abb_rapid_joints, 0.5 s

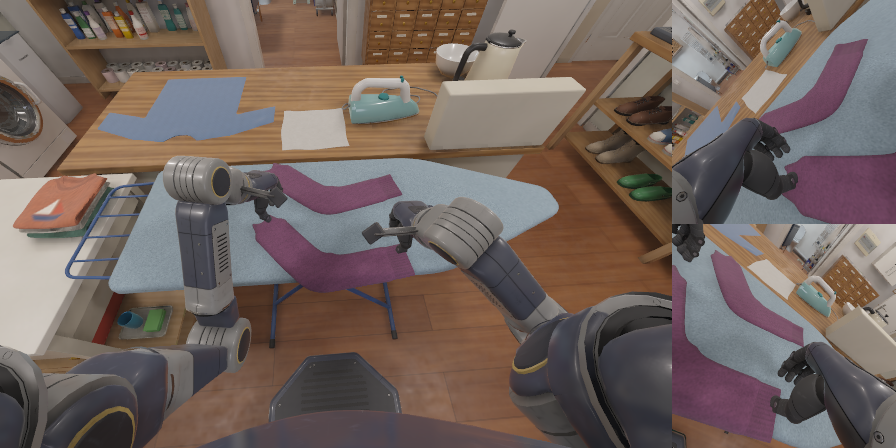R joints 56 39 -79 137 19 -108 46, 373 -161 302, 1 0 -100, 100 -3 1, 29, tips 15 25 124, 21 69 125, 4 69 126, -12 70 122, -28 72 109. L joints -5 27 -3 114 8 -104 -6, 475 117 300, 0 0 -100, -94 34 0, 30, tips 15 -24 124, 21 -69 126, 4 -70 125, -12 -70 122, -28 -72 109. Torso joints 556. Base. Camera 104 -6 769, 56 -4 -83, -8 -100 0
T_ROB_R: MoveAbsJ [56.1,39.0,-79.3,137.1,19.2,-108.2,46.1], vmax, fine, tool0;
T_ROB_R: g_MoveTo 29.4;
T_ROB_R: Set_thumb [14.9,24.6,124.3];
T_ROB_R: Set_index [21.0,69.0,125.5];
T_ROB_R: Set_middle [4.1,68.9,125.6];
T_ROB_R: Set_ring [-12.4,69.9,121.7];
T_ROB_R: Set_little [-27.7,71.5,109.5];
T_ROB_L: MoveAbsJ [-5.3,27.1,-3.2,113.5,8.2,-103.8,-6.4], vmax, fine, tool0;
T_ROB_L: g_MoveTo 30.0;
T_ROB_L: Set_thumb [15.0,-24.3,124.4];
T_ROB_L: Set_index [21.0,-69.0,125.6];
T_ROB_L: Set_middle [4.2,-69.6,125.4];
T_ROB_L: Set_ring [-12.5,-69.8,121.7];
T_ROB_L: Set_little [-27.7,-72.0,109.5];
Set_torso [555.8];
Set_base [0.0,0.0,0.0];

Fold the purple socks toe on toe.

T_ROB_R: MoveAbsJ [55.2,39.0,-79.0,136.9,19.3,-108.7,46.5], vmax, fine, tool0;
T_ROB_R: g_MoveTo 29.5;
T_ROB_R: Set_thumb [14.9,24.3,124.8];
T_ROB_R: Set_index [21.0,69.2,125.5];
T_ROB_R: Set_ring [-12.5,70.2,121.8];
T_ROB_R: Set_little [-27.6,71.4,109.5];
T_ROB_L: MoveAbsJ [-5.5,27.1,-3.3,113.3,8.4,-103.7,-6.2], vmax, fine, tool0;
T_ROB_L: g_MoveTo 30.2;
T_ROB_L: Set_thumb [15.2,-24.7,124.5];
T_ROB_L: Set_index [21.0,-69.2,125.6];
T_ROB_L: Set_middle [4.1,-69.5,125.4];
T_ROB_L: Set_little [-27.5,-71.4,109.5];
Set_base [0.0,-0.2,0.0];
